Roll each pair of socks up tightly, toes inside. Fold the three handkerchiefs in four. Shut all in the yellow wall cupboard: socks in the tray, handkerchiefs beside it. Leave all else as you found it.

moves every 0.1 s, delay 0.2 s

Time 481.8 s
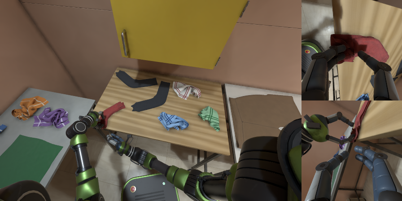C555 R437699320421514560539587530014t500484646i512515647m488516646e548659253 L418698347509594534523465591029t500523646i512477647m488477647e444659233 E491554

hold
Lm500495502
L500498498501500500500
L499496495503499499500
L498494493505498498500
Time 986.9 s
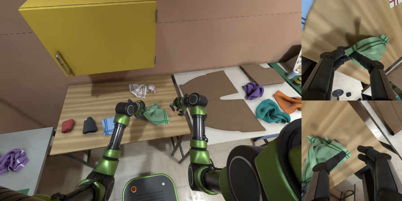C555 R544691363499599514587508451028t500477646i512522647m488522647e552657263 L484693360509598518570481569000t500505643i512494645m488494645e447656255 E491554

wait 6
R498500498
R492504496498502500500
R486508493497504500500
R480513491496505500500
R477517490495506500500
R477520490494506500500
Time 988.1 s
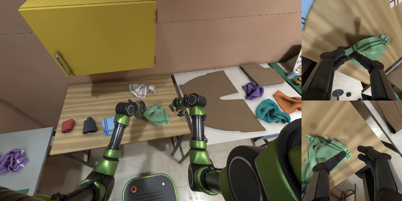C555 R542692362499599513586507449028t500477646i512522647m488522647e552657262 L484693360509598518570481569000t500505643i512494645m488494645e447656255 E491554

R478522490494507500500
R480524492494507500500
R482525493494507500500
R486526496496505500500
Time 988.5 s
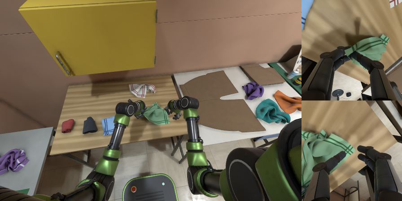C555 R535698359500600506582503443028t500477646i512522647m488522647e551657261 L484693360509598518570481569000t500505643i512494645m488494645e447656255 E491554

R488526497498503500500
R491526498499502500500
R493524498
R496516499
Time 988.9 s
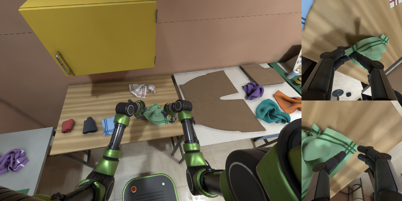C555 R530707358500600501578500438028t500477646i512522647m488522647e551657261 L484693360509598518570481569000t500505643i512494645m488494645e447656255 E491554

R498508499
hold
hold
hold
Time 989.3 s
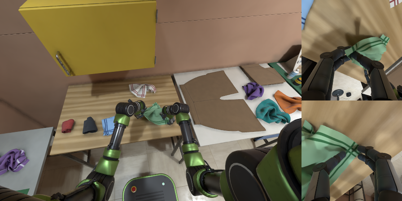C555 R528713358501600500578500437028t500477646i512522647m488522647e551657261 L484693360509598518570481569000t500505643i512494645m488494645e447656255 E491554

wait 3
R500500499
R500501499
R500502499
R500503499
R500503499
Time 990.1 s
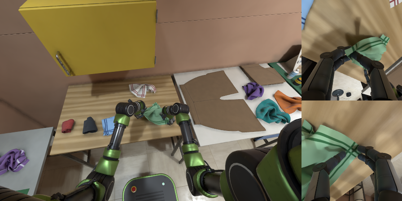C555 R528714358500600500578500437028t500477646i512522647m488522647e551657260 L484693360509598518570481569000t500505643i512494645m488494645e447656255 E491554

R499503499
R500503499
Rt500501500i500499500m500499500
R500502499t500505499i500496499m500496499
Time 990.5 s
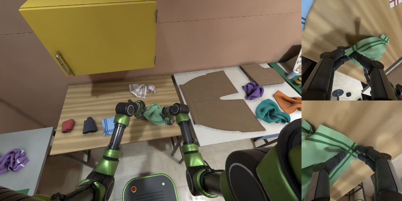C555 R528714358500600500578500437027t500478646i512522647m488522647e551658261 L484693360509598518570481569000t500505643i512494645m488494645e447656255 E491554

R499502499t500509497i500493498m500493498
Rt500510497i500492498m500492498
hold
Rt500505499i500495499m500496499
R499501499m500496499
